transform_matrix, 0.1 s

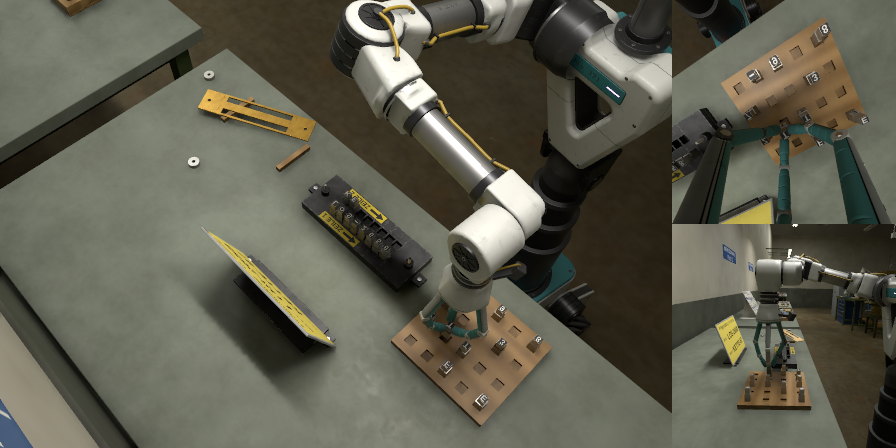R 480 152 70, 0 0 -100, 77 64 0, 12, tips 0 -12 199, 11 6 199, -11 7 200. Base. Camera 878 383 1090, -29 -43 -85, -83 56 0
matrix: -0.638 0.770 -0.003 0.480 0.770 0.638 0.000 0.152 0.001 -0.002 -1.000 0.070; gripper: 0.012; thumb: 0.000 -0.012 0.199; index: 0.011 0.006 0.199; middle: -0.011 0.007 0.200
base: 0.000 0.000 0.000

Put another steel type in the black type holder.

matrix: -0.638 0.770 -0.003 0.478 0.770 0.638 -0.001 0.129 0.001 -0.003 -1.000 0.113; gripper: 0.000; thumb: 0.000 -0.008 0.198; index: 0.006 0.003 0.197; middle: -0.004 0.002 0.197
